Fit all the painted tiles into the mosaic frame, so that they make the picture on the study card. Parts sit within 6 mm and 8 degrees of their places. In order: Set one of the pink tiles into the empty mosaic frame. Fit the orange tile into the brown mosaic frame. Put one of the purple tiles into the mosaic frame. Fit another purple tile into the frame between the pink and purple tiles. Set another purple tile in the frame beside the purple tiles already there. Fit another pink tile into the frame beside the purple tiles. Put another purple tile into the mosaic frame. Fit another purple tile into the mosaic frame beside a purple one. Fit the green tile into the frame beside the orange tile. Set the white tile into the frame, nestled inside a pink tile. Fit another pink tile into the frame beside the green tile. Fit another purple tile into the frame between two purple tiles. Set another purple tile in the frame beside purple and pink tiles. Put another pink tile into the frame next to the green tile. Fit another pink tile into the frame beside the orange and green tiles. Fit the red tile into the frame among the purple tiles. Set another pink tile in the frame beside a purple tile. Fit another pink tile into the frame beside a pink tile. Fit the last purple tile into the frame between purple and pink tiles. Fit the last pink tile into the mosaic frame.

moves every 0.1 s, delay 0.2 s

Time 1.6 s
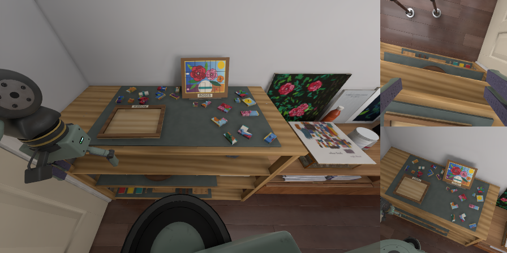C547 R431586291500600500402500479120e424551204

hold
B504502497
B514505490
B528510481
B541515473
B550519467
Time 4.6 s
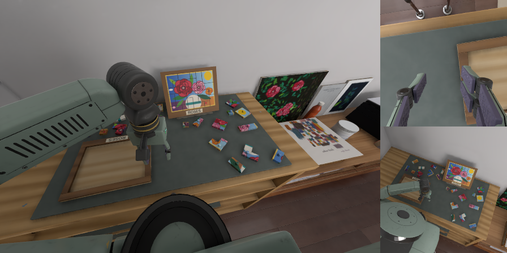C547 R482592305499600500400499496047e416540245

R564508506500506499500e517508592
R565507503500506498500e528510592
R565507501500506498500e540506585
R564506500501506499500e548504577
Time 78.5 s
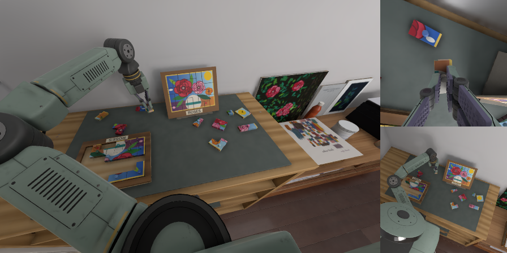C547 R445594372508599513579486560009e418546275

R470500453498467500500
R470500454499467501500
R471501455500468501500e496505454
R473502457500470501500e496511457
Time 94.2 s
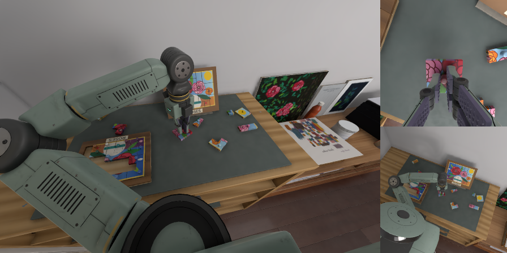C547 R487594332500600501578499563009e415551274

R440502469499514501500e494495425
R443502470499513501500e499499430
R443503470499513500500e505501434
R446503472500512500500e510499441
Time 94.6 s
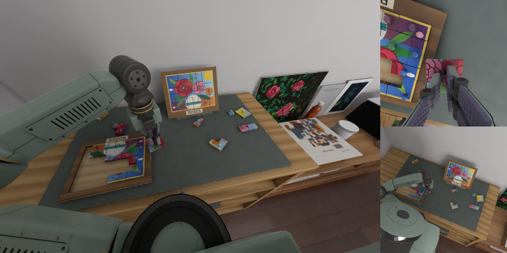C547 R461594319500600500589500546009e412552242

R450502475500511501500e511500451
R453503476500510501500e513498459
R463504481499508501500e511497470
R475504487499506501500e507499482
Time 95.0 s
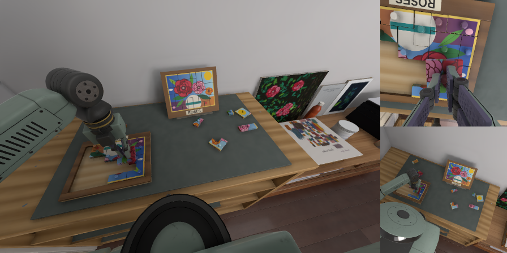C547 R439595307501600501595499530009e416552219

R487506494e503501491
R494507498500501500500
R499505500
hold
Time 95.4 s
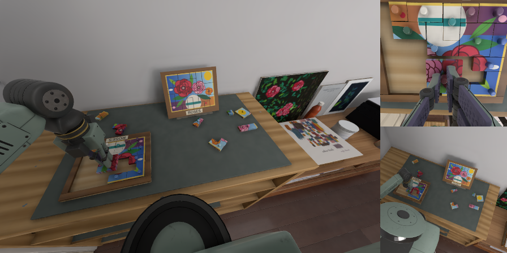C547 R429598302500600500597500523009e418553214

hold
hold
R499505500
R499511500
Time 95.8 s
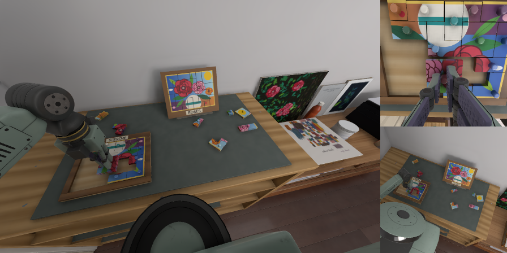C547 R429598302500600500597500523009e418553214

R499513500
R500511500
R500508500
R500506500500499500510
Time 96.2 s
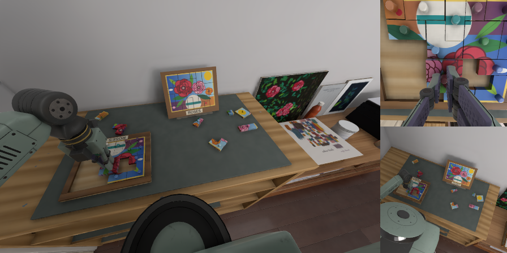C547 R429603302500600500597500523009e418555214

R500503500500499500509
hold
hold
hold
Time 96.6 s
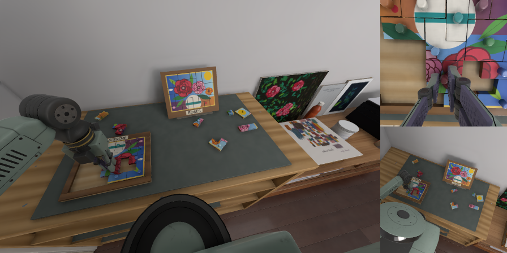C547 R429605302500600500597500524018e417556214

hold
R500489500
R502478501500500500510
R510478507500499500500
R520483515500498500500
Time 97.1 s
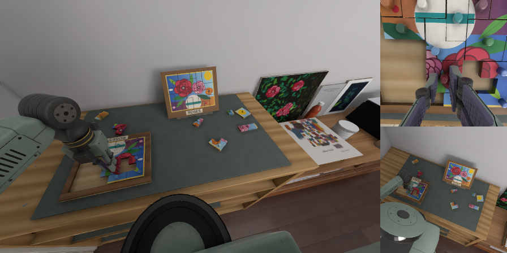C547 R429602302500600500597500524018e418554214

R535489526500496500500
R547494534500494500500
R552498538500494500500e494482554
R552499538500494500500e493494561
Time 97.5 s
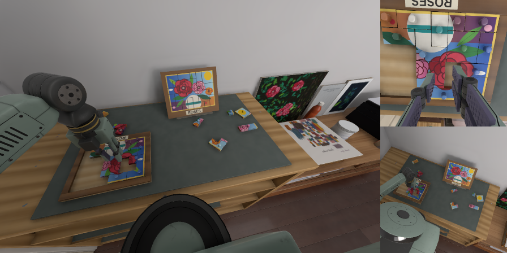C547 R440595311500600500596500528028e416545227

R553500539501493500500e495499566
R551501537501493499500e500502566
R552502538501494499500e506502568
R551503538500494500500e511505568
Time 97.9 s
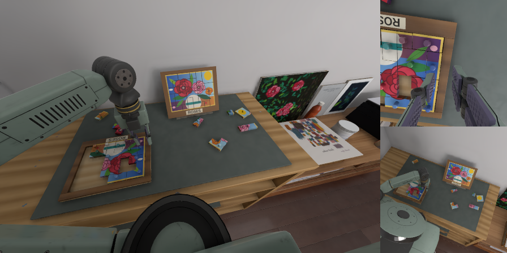C547 R463595327499600500593501538028e415543256

R553503539500493500500e519500567
R551504538501493499500e523504562
R549504536501494499500e525509558
R546505534501495500500e529505552
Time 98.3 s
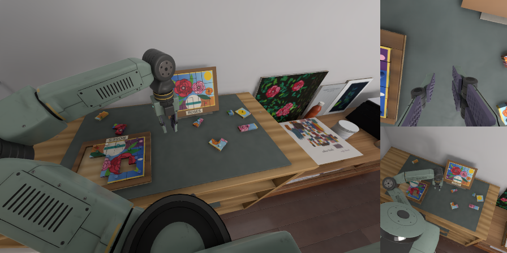C547 R485596344499600499589501546028e423543285

R543506531501495500500
R538505528501495500500
R526504520501496500500
R516503513
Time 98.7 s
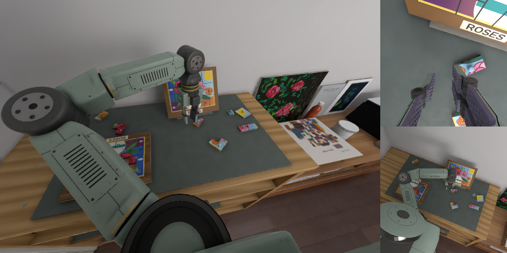C547 R505598358500600499585501553028e436544305

R507501506501499499500
hold
hold
hold
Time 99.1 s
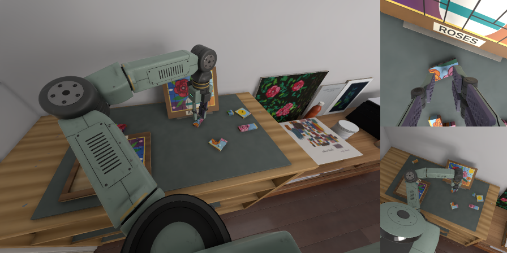C547 R511599363500600500583500556028e439544308

R499508501
R499515501
R500516501
R500513500500500500472
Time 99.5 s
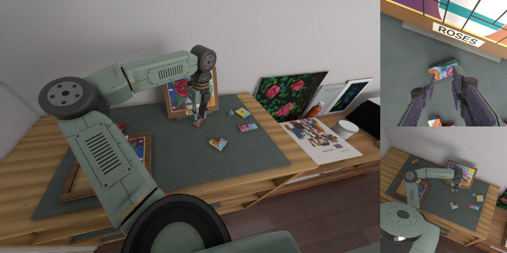C547 R511601363500600500583500556028e439545309

R500509500
R500505500
R500502500
hold
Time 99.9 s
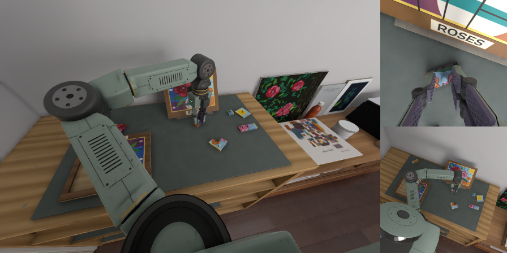C547 R511606363500600500583500556020e439547309

hold
hold
hold
hold
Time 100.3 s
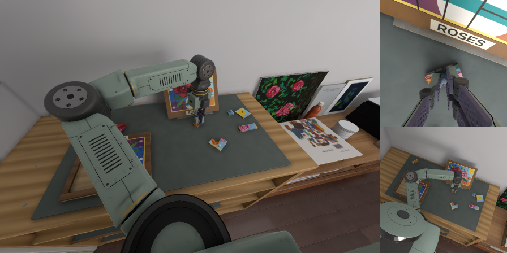C547 R511606363500600500583500556009e438547309

R500488500
R499477499500501500500
R490474494500502500500
R478479489500504500500
R463486481500508500500
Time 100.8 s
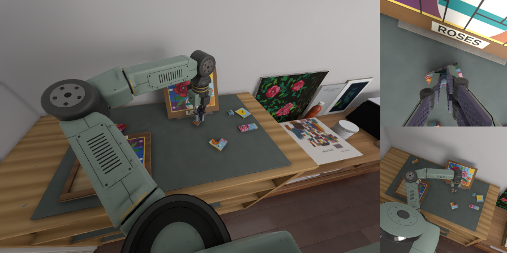C547 R510600362500600500584500555009e438544307

R452491475500511500500e466508461
R447495472499511500500e465513457
R447497472499511500500e469514456
R447499472499512501500
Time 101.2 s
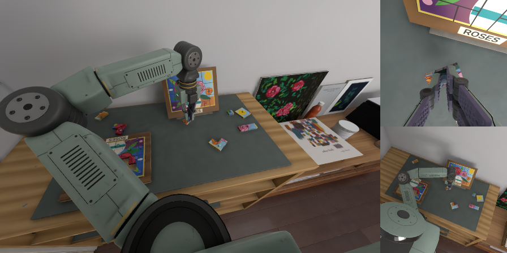C547 R493594353500600501590499544009e425546291

R446500472499512501500
R445500471499512501500e481505445
R446500472499511500500e487500444
R446500472499511500500e491501445
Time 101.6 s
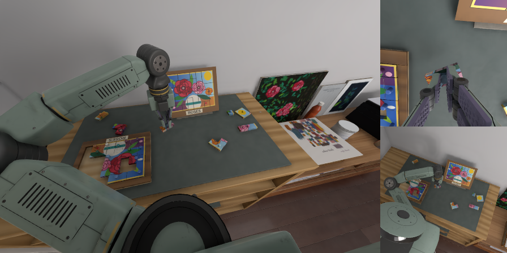C547 R470594341500600501596499528009e414551269

R446501472500512500500e495501445
R446502472500512501500e499499448
R447502472499511501500e503497451
R449502473499511501500e503504458
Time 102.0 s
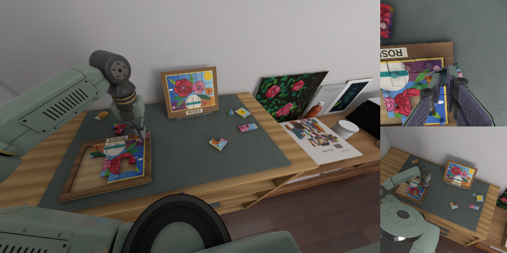C547 R447594329501600501599499511009e411552244

R452502475500511501500e505502463
R454503476500510500500e508496467
R458503478500509500500
R468504483500507501500
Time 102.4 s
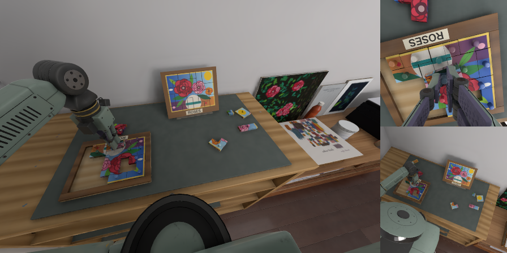C547 R425595317500600500600500494009e414552227

R478505489500505501500
R488506494
R495507497
R499505499
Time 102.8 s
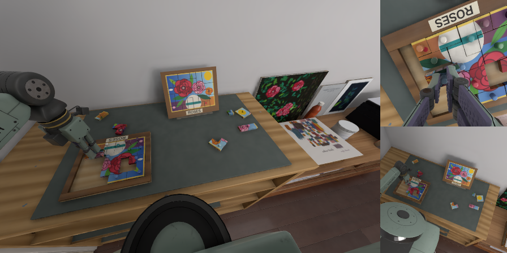C547 R412597310500600500599500485009e415555221

hold
R500500501
hold
R500501500
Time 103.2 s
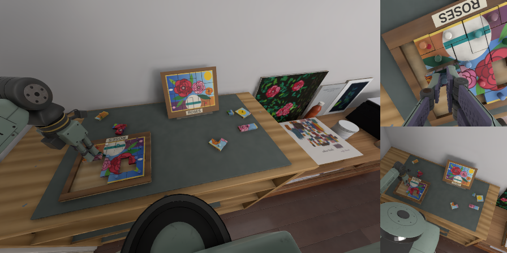C547 R412598310500600500599500485009e415556221

R501506500
R501511500
R500512501
R500511500
